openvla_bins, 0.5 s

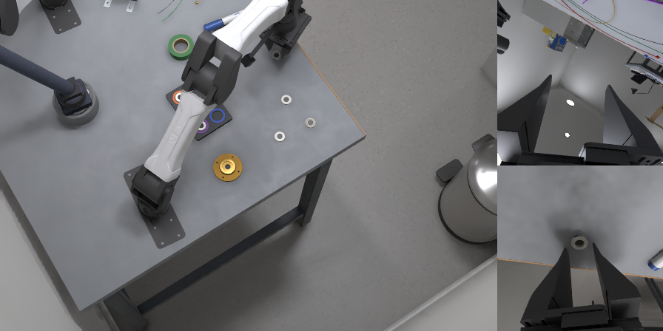R 67 -275 1734, 8 20 98, -84 -51 17, 34. L -299 -567 1742, 96 -8 27, -23 -78 58, 75. Camera 1574, 1 -33 -95

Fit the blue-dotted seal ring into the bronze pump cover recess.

129 129 136 130 129 128 116 128 128 128 128 128 128 255
